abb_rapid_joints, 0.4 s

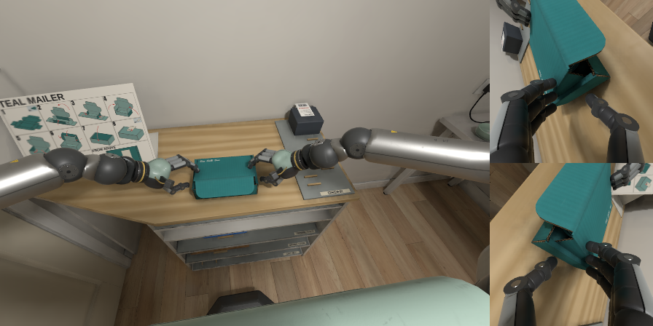R joints 76 64 -96 120 -30 -7 95, 529 -119 78, 38 63 -68, 60 40 69, 45, tips 0 -32 145, 23 31 147, 0 31 146, -23 31 147. L joints 78 62 -96 115 -32 1 90, 541 123 77, 31 -65 -69, -56 46 -69, 44, tips 0 32 145, 23 -31 146, 0 -30 146, -23 -31 146. Torso joints 728. Base. Head -8 50. Camera 131 -11 610, 63 -9 -77, -14 -99 0
T_ROB_R: MoveAbsJ [76.3,64.0,-95.5,119.9,-30.0,-6.5,94.7], vmax, fine, tool0;
T_ROB_R: g_MoveTo 44.5;
T_ROB_R: Set_thumb [0.0,-31.7,145.0];
T_ROB_R: Set_index [23.0,30.7,146.8];
T_ROB_R: Set_middle [0.0,30.5,146.5];
T_ROB_R: Set_ring [-23.0,30.5,146.9];
T_ROB_L: MoveAbsJ [78.0,62.4,-96.1,114.8,-31.8,0.9,90.1], vmax, fine, tool0;
T_ROB_L: g_MoveTo 44.3;
T_ROB_L: Set_thumb [0.0,31.8,145.0];
T_ROB_L: Set_index [23.0,-31.3,146.3];
T_ROB_L: Set_middle [0.0,-30.2,146.4];
T_ROB_L: Set_ring [-23.0,-30.7,146.5];
Set_torso [727.6];
Set_base [0.0,0.0,0.0];
Set_head [-8.1,49.9];

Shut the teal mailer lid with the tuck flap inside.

T_ROB_R: MoveAbsJ [79.3,63.5,-93.6,119.4,-34.0,-4.6,98.4], vmax, fine, tool0;
T_ROB_R: g_MoveTo 44.8;
T_ROB_R: Set_thumb [0.0,-32.0,145.0];
T_ROB_R: Set_index [23.0,27.8,146.6];
T_ROB_R: Set_middle [0.0,30.6,146.4];
T_ROB_R: Set_ring [-23.0,30.8,146.6];
T_ROB_L: MoveAbsJ [82.5,61.4,-95.9,114.1,-35.2,3.0,94.3], vmax, fine, tool0;
T_ROB_L: g_MoveTo 44.7;
T_ROB_L: Set_thumb [0.0,31.7,145.1];
T_ROB_L: Set_index [23.0,-26.5,145.6];
T_ROB_L: Set_middle [0.0,-30.2,146.7];
T_ROB_L: Set_ring [-23.0,-30.5,145.9];
Set_head [-8.0,49.9];
